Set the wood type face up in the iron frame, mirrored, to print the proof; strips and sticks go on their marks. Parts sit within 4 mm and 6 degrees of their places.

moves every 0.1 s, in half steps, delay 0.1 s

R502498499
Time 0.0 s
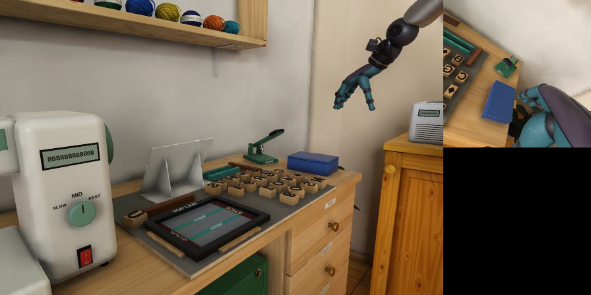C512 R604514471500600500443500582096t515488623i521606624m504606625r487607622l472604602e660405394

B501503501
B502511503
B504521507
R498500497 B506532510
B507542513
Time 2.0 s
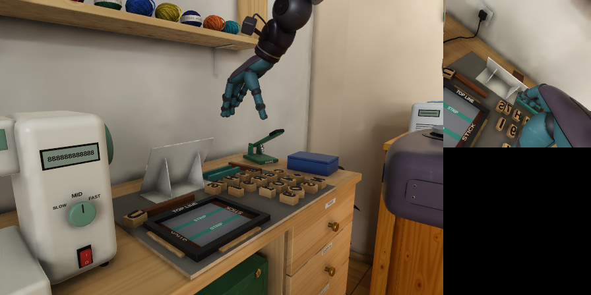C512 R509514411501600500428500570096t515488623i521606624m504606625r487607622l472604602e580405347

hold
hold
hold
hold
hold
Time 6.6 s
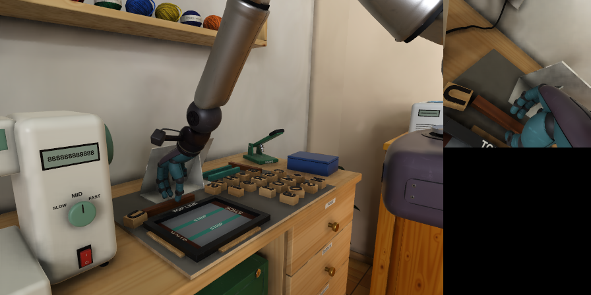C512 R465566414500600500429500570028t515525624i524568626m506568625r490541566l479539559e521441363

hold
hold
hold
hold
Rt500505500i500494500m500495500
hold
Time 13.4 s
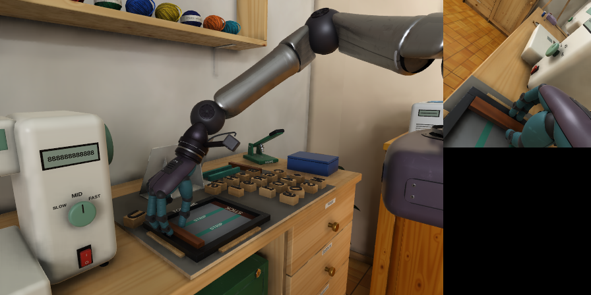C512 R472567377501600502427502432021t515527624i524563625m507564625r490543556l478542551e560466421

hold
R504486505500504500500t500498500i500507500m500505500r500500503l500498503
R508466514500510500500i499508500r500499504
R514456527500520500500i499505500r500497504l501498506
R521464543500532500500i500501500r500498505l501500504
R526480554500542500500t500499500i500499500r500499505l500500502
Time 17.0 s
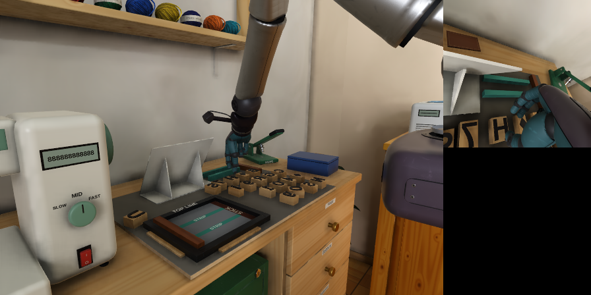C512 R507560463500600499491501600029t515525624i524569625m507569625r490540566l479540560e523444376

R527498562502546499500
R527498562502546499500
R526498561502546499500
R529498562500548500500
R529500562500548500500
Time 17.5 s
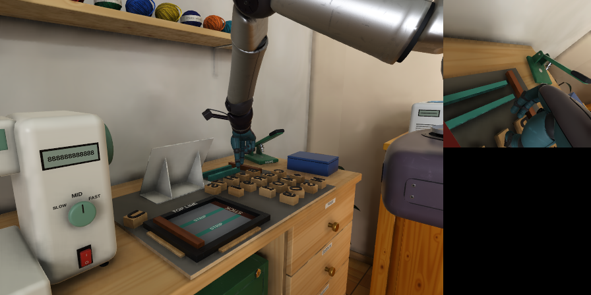C512 R513560476500600499526501597029t515525624i524569625m507569625r490540566l479540560e513461374

R529500562500548500500
R529500562502546499500
R529500562502546499500
R529500562502546499500
R526510556500542500500
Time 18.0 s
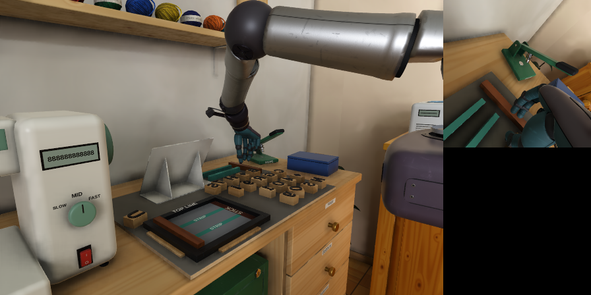C512 R518560490500600500558500581029t515525624i524569625m507569625r490540566l479540560e513477383

R522524545500534500500
R515530530500522500500
R509522516501512502500
hold
hold
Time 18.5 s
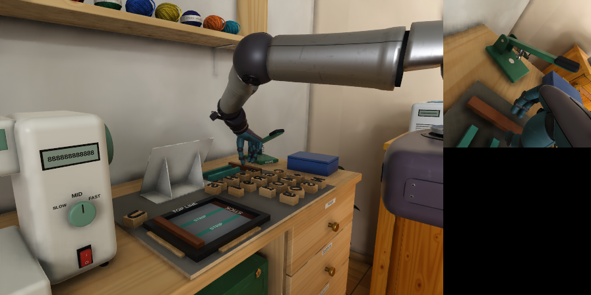C512 R521565496500600500571500571029t515525624i524569625m507569625r490540566l479540560e516485391

R501498497500500500500
hold
hold
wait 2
R502516499
R502528499
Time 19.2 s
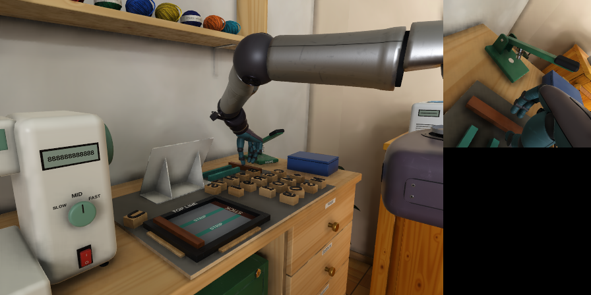C512 R521565496500600500571500571029t515525624i524569625m507569625r490540566l479540560e516485391

R504528498500498500500
R502514499
hold
hold
hold
hold
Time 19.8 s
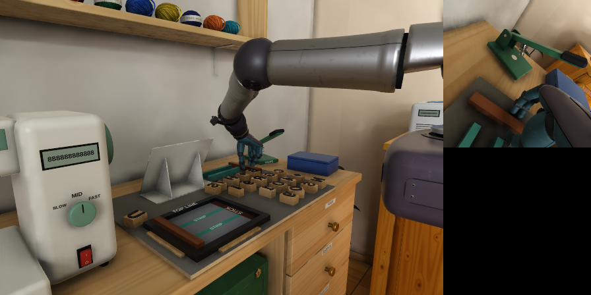C512 R521569496500600500570500571029t515525624i524569625m507569625r490540566l479540560e517487392

Rt500505500i500495500m500495500
hold
Rt500505500i500494500m500495500
Rt500504500i500494500m500494500
Rt500504500i500494500m500495500
Rt500502500i500494500m500494500
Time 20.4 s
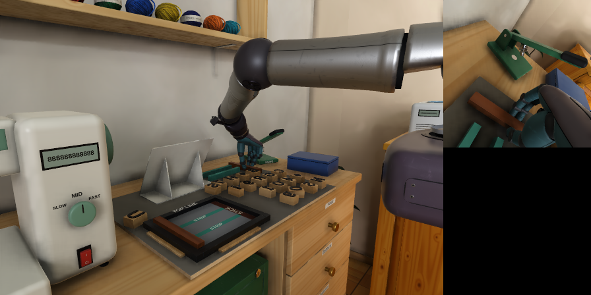C512 R521569496500600500570500571016t515530625i524561626m507561626r490540566l479540560e517487392

Rt500503499i500498499m500498499
Rt501508497i499497498m499497498r500500498l500500499
Rt501513496i499496498m499496497r500500497l500500497
Ri499495498r500500497
R502494499i499494498m500495498r500500497l501500497
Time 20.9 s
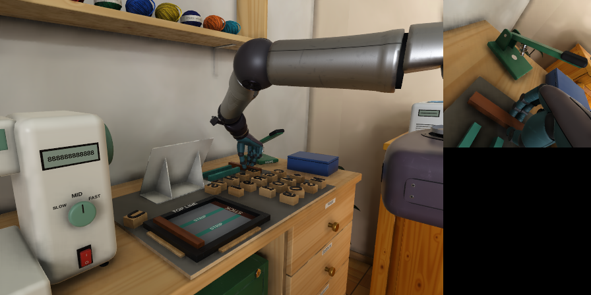C512 R521569496500600500570500571014t515532624i524560625m506560625r490540564l479540557e517487392

R501472497r500500497
R500448496500496500500r500500497l501501498
R497438484500484500500r500500497l500500498
R496446469500470500500
R493464459500460500500r500501497l500500498
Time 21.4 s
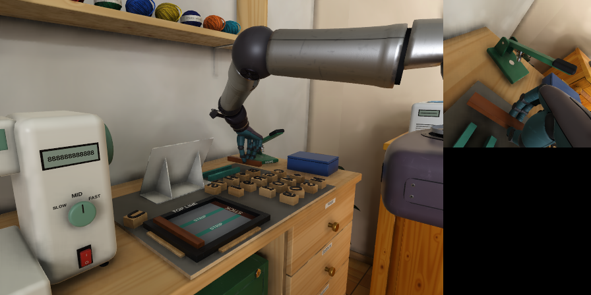C512 R521560494500600500564500577014t515531624i524560625m506560625r490540559l479540554e515479388

R492480456502456499500
R493492453501454497500
R493498453499454498500r499501499l500501499
R493500453499454498500
R491500454500454500500
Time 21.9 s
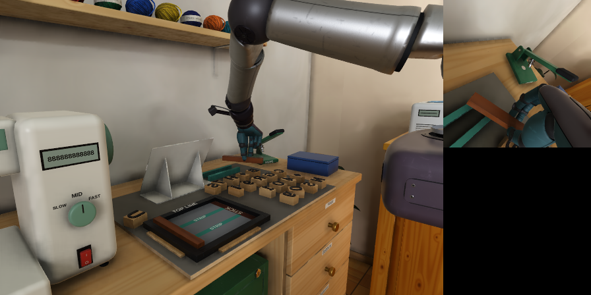C512 R519558484501600500535500594014t515531624i524560625m506560625r490541557l478541552e514464379

R491500454500454500500r500501499l500501499
R492498456500454500500
R492498456499454498500
R494498455499454498500
R491498454500454500500
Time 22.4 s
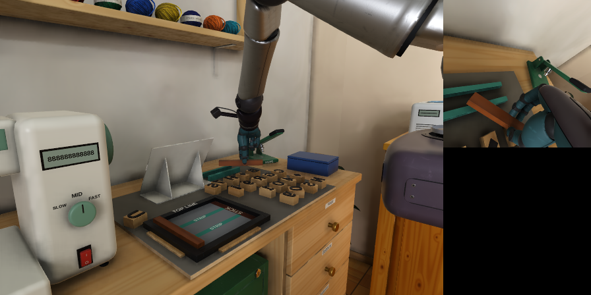C512 R516558475502600500501500600014t515531624i524560625m506560625r490542556l478542551e524448381

R492498456500454500500
R491498454500454500500
R491498454500454500500
R491498454500454500500
R492498456500454500500
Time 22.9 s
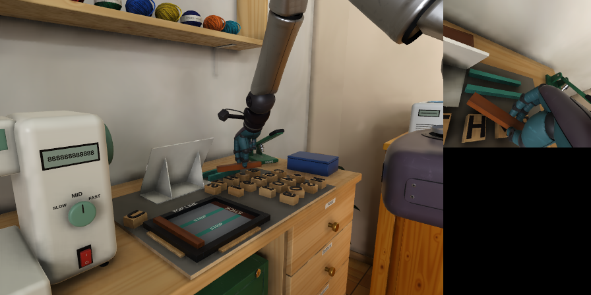C512 R514558465503600501467500594014t515531624i524560625m506560625r490542556l478542551e541435390

R492498456500454500500
R492498456500452500500
R489498455500452500500
R491498454500454500500
R489496455500454500500
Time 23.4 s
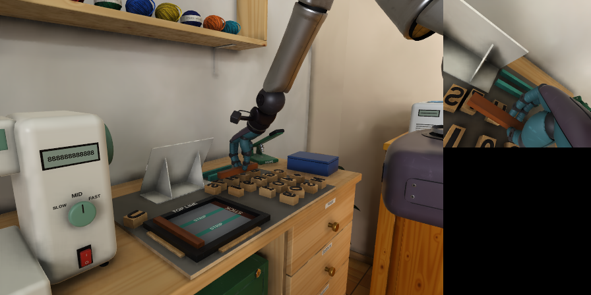C512 R512558455503600503436500577014t515531624i524560625m506560625r490542556l478542551e559431399

R491498454500454500500
R491498454500454500500
R493500453500454500500
R491498454500454500500
R491498454501454502500
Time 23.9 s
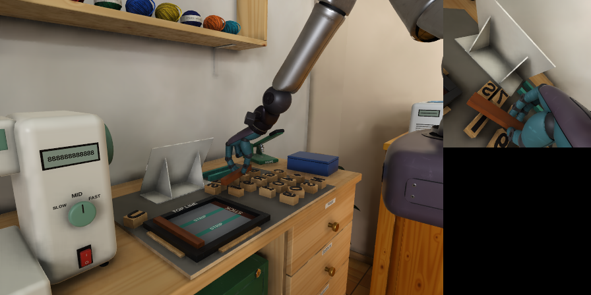C512 R510558445502600504414500551014t515531624i524560625m506560625r490542556l478542551e576433406

R491500454501454502500
R491500454501454502500
R491500454500454500500
R491498454500454500500
R492498456500454500500
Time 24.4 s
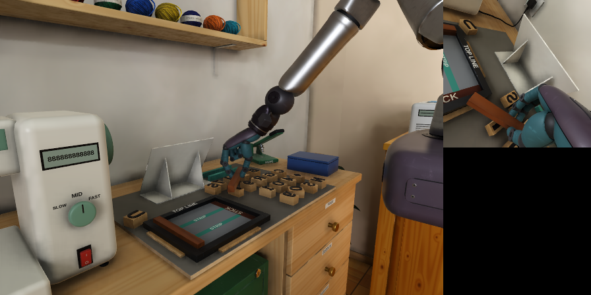C512 R507558435501600505402500518014t515531624i524560625m506560625r490542556l478542551e591441414

R492498456500454500500
R492498456500454500500
R491498454500454500500
R491498454501454502500
R491498454501454502500
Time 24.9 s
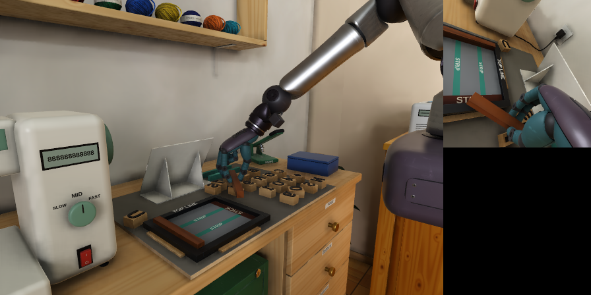C512 R505558426499600506401500484014t515531624i524560625m506560625r490542556l478542551e601452420

R491498454501454502500
R491498454500454500500
R491500454500454500500
R491500454500452500500
R490502452500452500500
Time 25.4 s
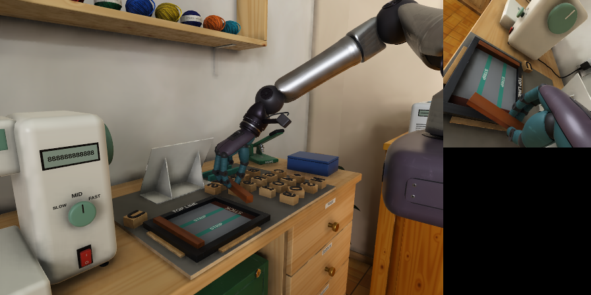C512 R503558416496600505413499451014t515531624i524560625m506560625r490542556l478542551e604463424

R491504454502454499500
R492516462502462499500
R494528470500472500500
R497526482500484500500
hold
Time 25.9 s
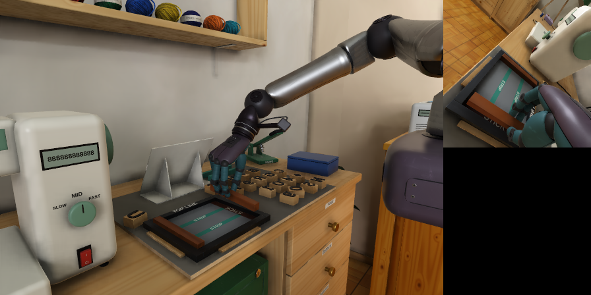C512 R501562409495600505429500429014t515531624i524560625m506560625r490542556l478542551e600470427

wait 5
R499498498
hold
hold
R501500497
hold
hold
R501498497498500501500
R501500497496500502500
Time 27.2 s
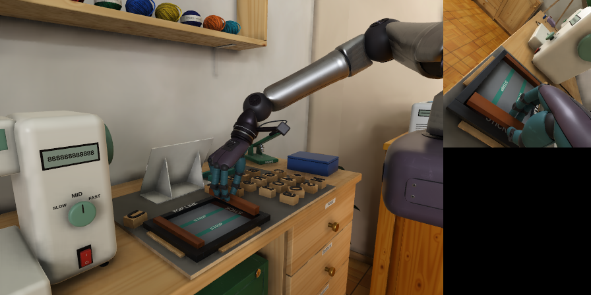C512 R501563409495600505429500429014t515531624i524560625m506560625r490542556l478542551e599471427

R502508499
R504516498
R505514496
R505508496497500499500
R503506497497500497500
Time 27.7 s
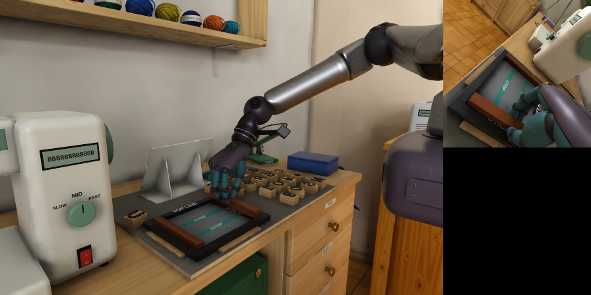C512 R501565408494600503429498429014t515531624i524560625m506560625r490542556l478542551e600473428

R502508499493500494500
R500510500492500492500
R500508500492500492500
R501506502
R503502503
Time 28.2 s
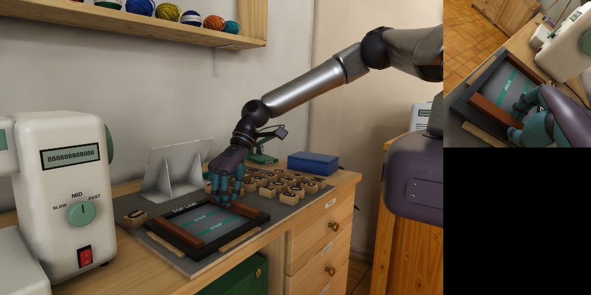C512 R501567408499600498429498429014t514532624i524560625m506560625r490542556l478542551e597476428

R503502503
hold
hold
hold
R503500501t501505499i499497499m500497499
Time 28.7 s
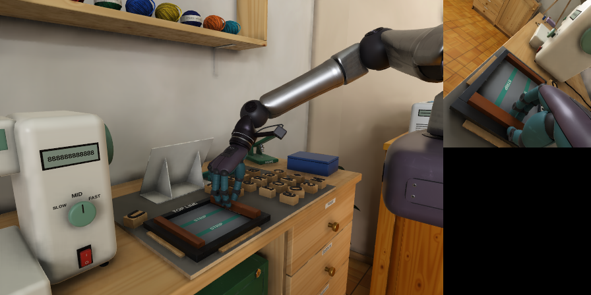C512 R502567409499600498429498429013t515532624i524560625m506561625r490542556l478542551e597476428

Rt500501500i500499500m500499500
Rt500498500i500502500m500502500
Rt500496500i500503500m500504500
hold
hold
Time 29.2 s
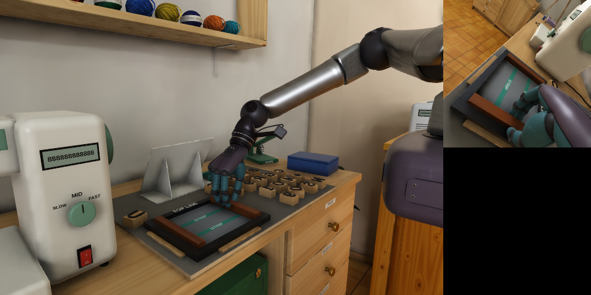C512 R502567409499600498429498429019t515530624i524564626m507564626r490542556l478542551e598476428

Ri500501500
hold
R500494500t500496501i500501500m500501500
R501474502500502500500
R502452510500506500500t500497500i500502500m500502500
R507450532500518500500t500501500r500498503l500500503
R513464555500532500500t500501500r500498506l501498505
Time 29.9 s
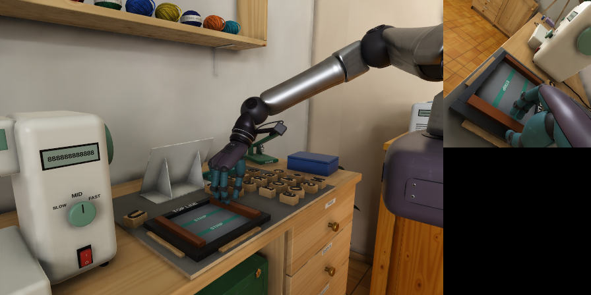C512 R502562410499600498428498431025t515526624i524566626m507567626r490542556l478542551e600472427

R515482574500542500500r500499505l501497504
R515494581500546500500r500500503l500498504
R516500582500546500500r500500502l500499504
R518502582502546499500r500500502
R516502582502546499500r500500502
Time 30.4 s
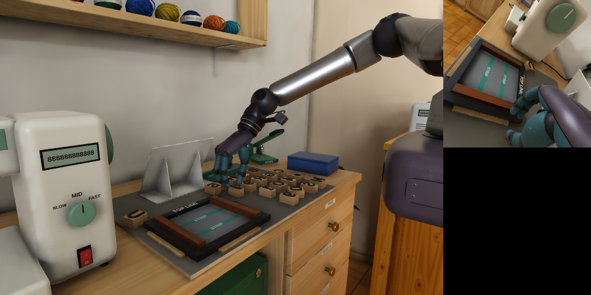C512 R505559426499600498410498456025t515527624i524567626m507567626r490540563l478539558e606467425

R516502582502546499500r500500502
R514502583502546499500r500500502
R511502580502546499500
R503500579502546499500
R497498580500546500500
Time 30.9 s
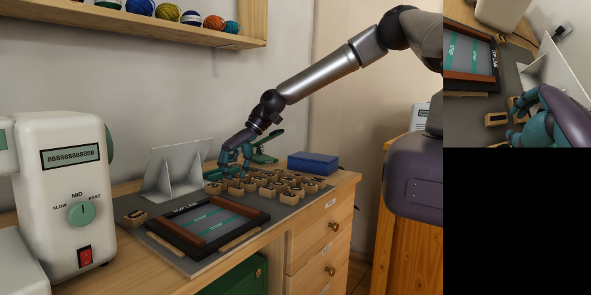C512 R508560444499600499401499490025t515527624i524567626m507567626r490540566l478539559e605463424

R490498578501546502500e468486501
R483496577503546501500e456482499
R476494576502546499500e441478499
R471494575502546499500e427472497
R470494576502546499500
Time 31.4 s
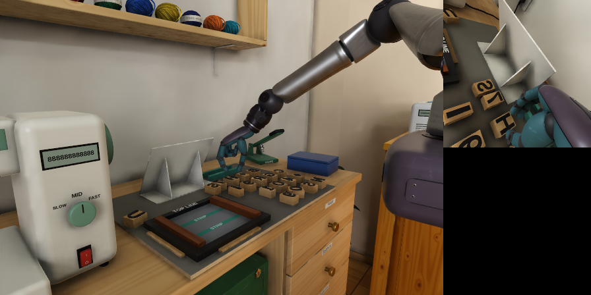C512 R505560461499600499403500524025t515527624i524567626m507567626r490540566l478539559e595458423

R467494575502546499500
R467494575502546499500
R465494576502546499500
R467498575502546499500
R467504571502544499500
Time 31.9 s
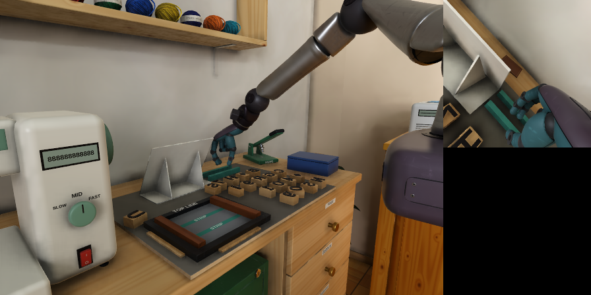C512 R497559478500600499417500556025t515527624i524567626m507567626r490540566l478539559e576455421

R475522554502532499500
R486536532502520499500
R495534513
hold
R500506500
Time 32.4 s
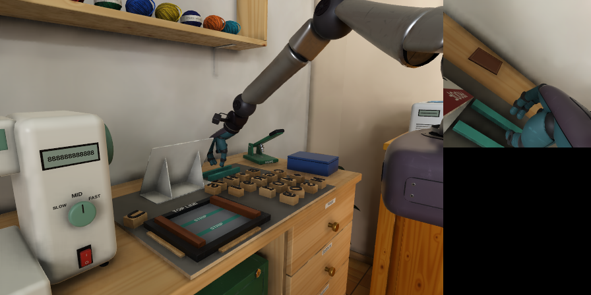C512 R493565487500600499429501570025t515527624i524567626m507567626r490540566l478539559e564459420

hold
hold
hold
R502508499
R502518499
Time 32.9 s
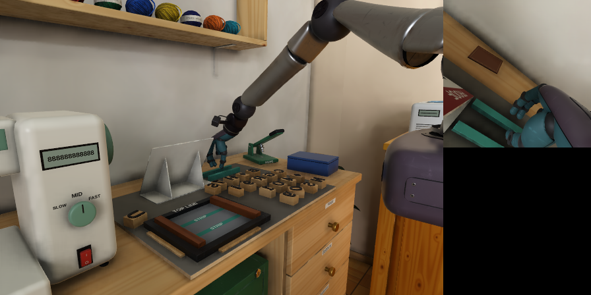C512 R493565488500600500429500570025t515527624i524567626m507567626r490540566l478539559e564460420

R503526501
R503526501
R502518499
hold
R501502497
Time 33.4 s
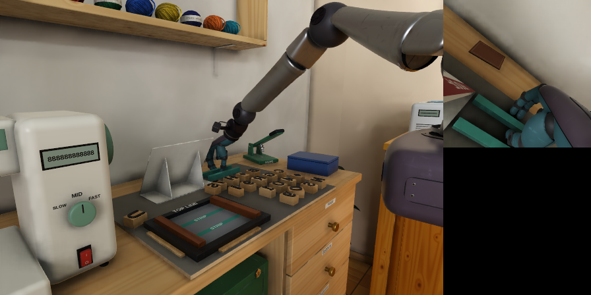C512 R493570488500600500429500570025t515527624i524567626m507567626r490540566l478539559e564463421

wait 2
Rt500505500i500494500m500494500
hold
Rt500505500i500494500m500494499
Rt500504500i500494500m500494499
Rt500504500i500494500m500494500
